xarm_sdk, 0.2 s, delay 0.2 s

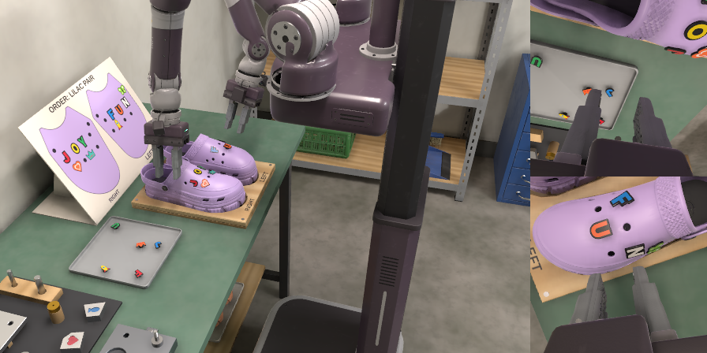R 329 -120 134, 19 32 -93, 98 -10 17, 28. L 397 151 146, -6 29 -96, -99 -12 2, 33. Base. Camera -174 1099 903, 26 -77 -58, -95 -31 -1
right.set_servo_cartesian([329.2, -119.8, 134.1, 169.8, -19.7, 87.5])
right.set_gripper_position(253)
left.set_servo_cartesian([397.2, 150.6, 146.0, 178.6, 16.9, -83.6])
left.set_gripper_position(302)
base.move(0.0, 0.0, 0.0)

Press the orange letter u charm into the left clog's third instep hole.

right.set_servo_cartesian([325.6, -67.3, 129.3, 165.8, -0.6, 93.1])
left.set_servo_cartesian([425.5, 239.1, 109.7, 174.5, 11.3, -83.0])
base.move(-0.1, 0.0, 0.0)
